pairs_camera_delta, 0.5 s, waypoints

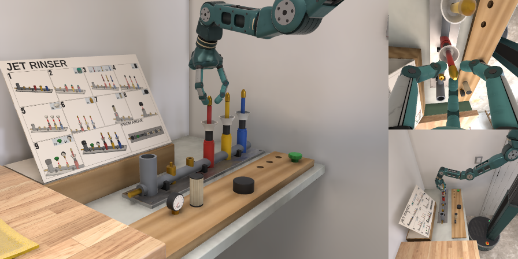R 44 -88 1087, 10 99 7, 49 1 -87, 27, tips 0 -22 152, 20 11 153, -19 11 152. Base. Camera 382, 0 -97 -25

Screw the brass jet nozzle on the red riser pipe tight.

position x=+0 y=+0 z=+0 rotation rx=+0.0 ry=-0.1 rz=+0.0 grip=-8 thumb thumb_x=+0 thumb_y=+5 thumb_z=+0 index index_x=-5 index_y=-3 index_z=+0 middle middle_x=+4 middle_y=-2 middle_z=+0 | base forward=+0 left=+0 turn_left=+0.0
